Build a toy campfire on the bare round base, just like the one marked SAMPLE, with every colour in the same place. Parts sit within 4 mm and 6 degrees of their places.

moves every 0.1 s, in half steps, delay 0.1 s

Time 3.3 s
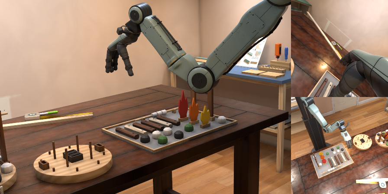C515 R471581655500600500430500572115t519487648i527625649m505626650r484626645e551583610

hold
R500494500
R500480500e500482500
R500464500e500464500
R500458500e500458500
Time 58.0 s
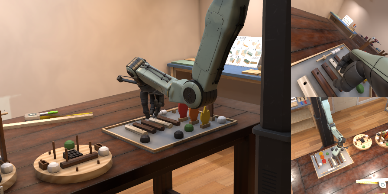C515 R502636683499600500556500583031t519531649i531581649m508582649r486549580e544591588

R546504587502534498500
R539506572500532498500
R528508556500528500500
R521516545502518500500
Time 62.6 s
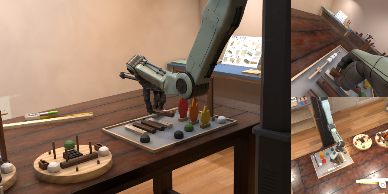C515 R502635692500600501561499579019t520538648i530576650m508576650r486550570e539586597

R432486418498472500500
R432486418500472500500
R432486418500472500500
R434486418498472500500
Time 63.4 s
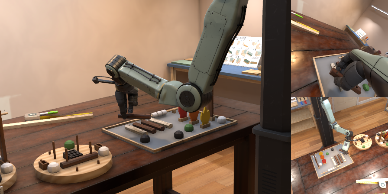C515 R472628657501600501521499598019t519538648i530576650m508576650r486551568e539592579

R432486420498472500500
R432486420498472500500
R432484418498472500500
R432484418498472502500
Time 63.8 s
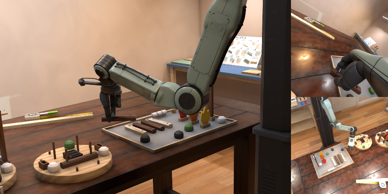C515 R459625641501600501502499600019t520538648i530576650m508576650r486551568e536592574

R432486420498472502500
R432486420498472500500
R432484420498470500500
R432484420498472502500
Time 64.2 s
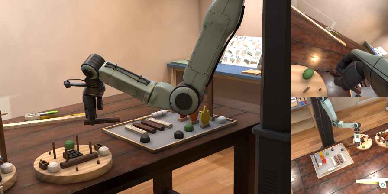C515 R441622621501600501478499598019t519538648i530576650m508576650r486551568e531590570

R435486422498472500500
R439488426500470500500
R441490430500468502500
R445500434498470502500
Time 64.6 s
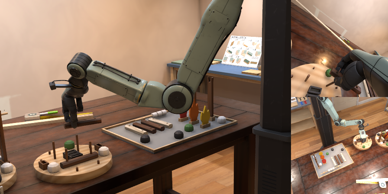C515 R426619604501600501456499590019t519538648i530576650m508576650r486551568e524588566

R452508443498474500500
R465524458498480500500
R476534474498486502500
R491524489500492502500
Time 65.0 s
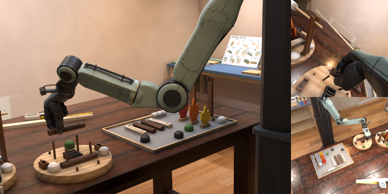C515 R415621591501600501439500579019t520538648i530576650m508576650r486551568e520586563

R500508498
hold
hold
hold
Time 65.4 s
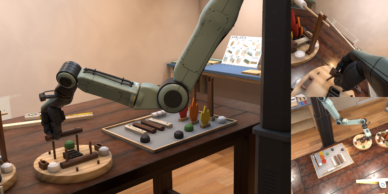C515 R414624590500600501436500577019t519538648i530576650m508576650r486551568e520586563

Rt501523492r500499503
hold
Rr500498503
Rm500488495r500498502
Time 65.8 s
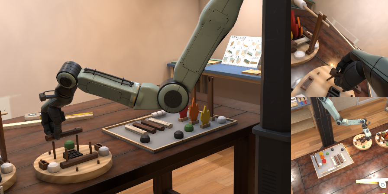C515 R414624590500600501437500577019t519538648i530576650m508576650r486549571e520586563

Rr500498502
Rr500498502
Rr500498502
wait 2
R502506500502502500500
R502512500504504502500
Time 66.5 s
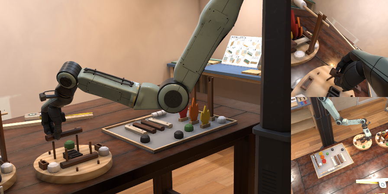C515 R414624590500600501437500577019t519538648i530576650m508576650r486546574e521586563

R502514498504502502500
R502514498
R502510500
hold
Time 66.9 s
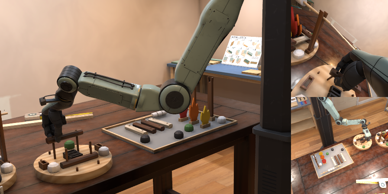C515 R414627590499600503438497578019t519538648i530576650m508576650r486546574e522587562

hold
hold
R500522500
R500544500
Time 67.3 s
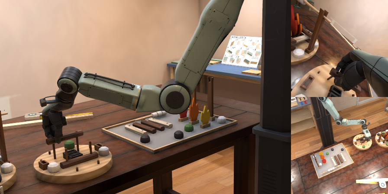C515 R414628590499600503438497578019t519538648i530576650m508576650r486546574e522587562

R500554500
R500554500
R500544500
R502530500
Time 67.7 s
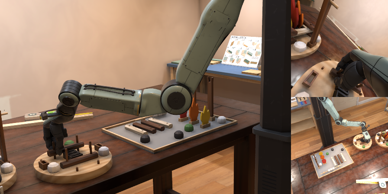C515 R414640590500600503438498578019t519538648i530576650m508576650r486546574e523587562

R502514500
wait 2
Rt501518494i499491497m499491496r500498501
Rt500506498i500497499m500497499r500499500
Rt500499500i500501500m500501500r500501500
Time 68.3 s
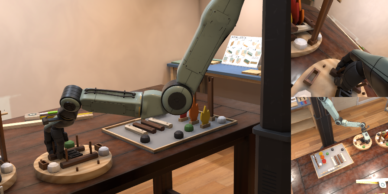C515 R415643590499600503438497578021t519537648i531576650m508577650r486545575e523588562

hold
Ri500501500m500501500r500501500
Rt500499500
Rt500497500i500503500m500503500
Rt500496500i500504500m500504500
Ri500502500m500503500
Rt500497500m500501500
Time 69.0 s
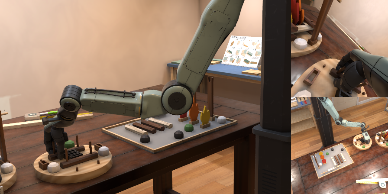C515 R415643590499600503438497578029t519533648i531581650m508582650r486546574e523588562

Rm500499500
R500492500
R500484500t500501500
R500476500t500501500r500501502
R500466502500502500500t501500500r500501504
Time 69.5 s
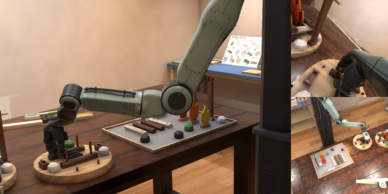C515 R415641590499600503438497578031t519531648i531581650m508581650r486546574e523588562

R509444509500512500500i500501500r500502504
R521426521500522500500
R541430537500526500500
R558446552500528500500r500500501
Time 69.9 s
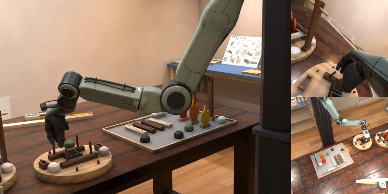C515 R417629592499600503445497583031t519531648i531581650m508581650r486548579e523587562

R562468556500532498500
R560486556498536498500
R562496560500536498500
R571502565500536498500
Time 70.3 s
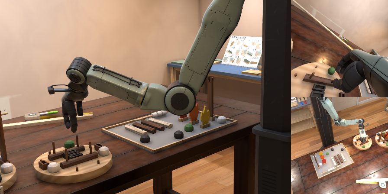C515 R430621603499600502466497594031t519531648i531582650m508581650r486548580e527589565

R577508569500534500500
R581510573500530500500
R581512575500530498500
R579514573500530498500
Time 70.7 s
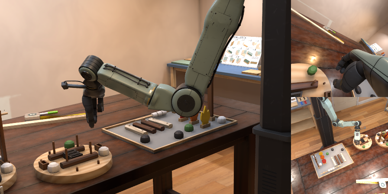C515 R447622618499600502491498600031t520531648i531582650m508581650r486548580e534592568

R577514573502528498500
R577512573502528500500
R581512573500530500500
R581512573500530498500
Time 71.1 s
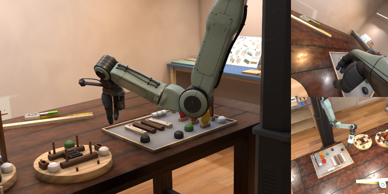C515 R464625634499600502513498599031t520531648i531582650m508581650r486548580e541594571

R579512573500528498500
R577514573500528498500
R577512573502530500500
R579512573502530500500
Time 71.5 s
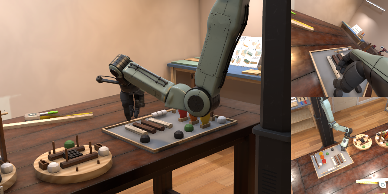C515 R482627650500600500535500594031t520531648i531582650m508581650r486548580e545594575

R581512573500528498500
R579512571500528498500
R573514569502532500500
R568516564502534500500
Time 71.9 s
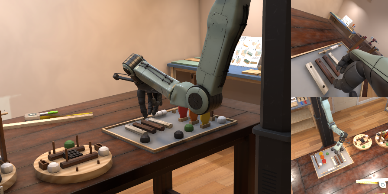C515 R500630666499600500555500583031t520531648i531582650m508581650r486548580e547594580

R562520558500530498500
R556528552500526498500
R541538539502520498500
R526542522502514500500
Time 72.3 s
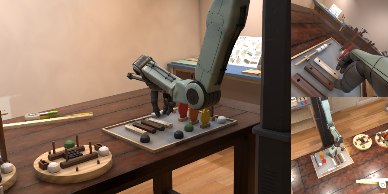C515 R515635679499600500573501568031t520531648i531582650m508581650r486548580e547592588

R511526509
hold
R498500498500500498500
hold
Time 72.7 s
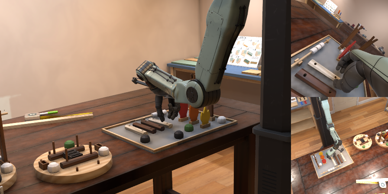C515 R518641682499600500577500564031t520531648i531582650m508581650r486548580e547591589

hold
hold
R500516500500498500500
R500532500500496500500
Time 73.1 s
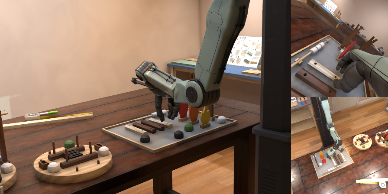C515 R518641682500600500577500564031t520531648i531582650m508581650r486548580e547591589

R500536498500496500500
R500528500
R500514500
R500504500
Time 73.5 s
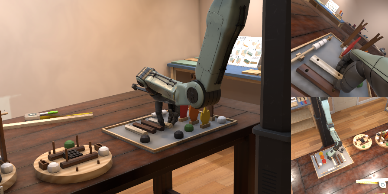C515 R518648682500600500576500565031t520531648i531582650m508581650r486548580e548592589

hold
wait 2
Rt500501501i500497500m500497500
Rt500503501i500495500m500495500
Rt500504500i500495500m500495500
